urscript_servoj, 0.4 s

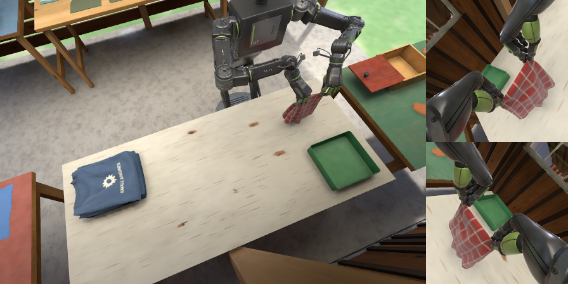R joints 91 23 -88 110 53 -71 67, 482 34 231, 8 5 -100, 90 43 10, 0, tips 15 38 125, 21 50 126, 4 50 125, -13 47 121, -28 49 110. L joints 67 56 -60 120 62 -69 33, 484 168 229, 9 -5 -100, -88 46 -10, 0, tips 15 -40 125, 22 -51 126, 4 -49 125, -12 -47 122, -28 -49 109. Torso joints 442. Base. Camera 953 -585 1138, -42 12 -90, 36 93 -4
servoj([1.5868, 0.4065, -1.5425, 1.9151, 0.9304, -1.2464, 1.1693]) # right
rq_move(255) # right
set_thumb([0.015, 0.038, 0.125]) # right
set_index([0.021, 0.050, 0.126]) # right
set_middle([0.004, 0.050, 0.125]) # right
set_ring([-0.013, 0.047, 0.121]) # right
set_little([-0.028, 0.049, 0.110]) # right
servoj([1.1757, 0.9782, -1.0496, 2.0901, 1.0769, -1.2008, 0.5817]) # left
rq_move(255) # left
set_thumb([0.015, -0.040, 0.125]) # left
set_index([0.022, -0.051, 0.126]) # left
set_middle([0.004, -0.049, 0.125]) # left
set_ring([-0.012, -0.047, 0.122]) # left
set_little([-0.028, -0.049, 0.109]) # left
set_torso([0.442])
set_base([0.000, 0.000, 0.0000])

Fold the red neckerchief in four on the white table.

servoj([1.6300, 0.3440, -1.5038, 1.8208, 0.9632, -1.2459, 1.1306]) # right
set_thumb([0.017, 0.056, 0.119]) # right
set_index([0.020, 0.040, 0.122]) # right
set_middle([0.004, 0.046, 0.123]) # right
set_little([-0.027, 0.049, 0.110]) # right
servoj([1.2397, 1.0055, -1.0194, 2.0203, 1.1729, -1.1913, 0.4890]) # left
set_thumb([0.017, -0.058, 0.119]) # left
set_index([0.020, -0.041, 0.122]) # left
set_middle([0.005, -0.045, 0.123]) # left
set_little([-0.028, -0.048, 0.109]) # left
